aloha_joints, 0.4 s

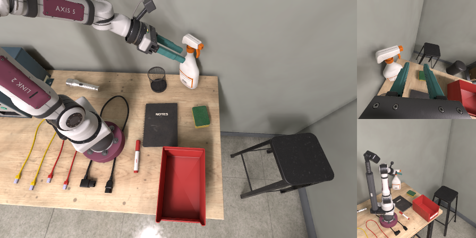R joints -14 -6 135 -88 46 -91, 384 -59 294, 64 -48 -60, -54 -84 10, 38. Camera 99 -383 715, 27 33 -91, 75 -66 -2
[-0.247, -0.105, 2.350, -1.535, 0.809, -1.584, 0.48]

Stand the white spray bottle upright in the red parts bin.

[-0.468, 0.169, 2.273, -1.769, 0.929, -1.152, 0.48]
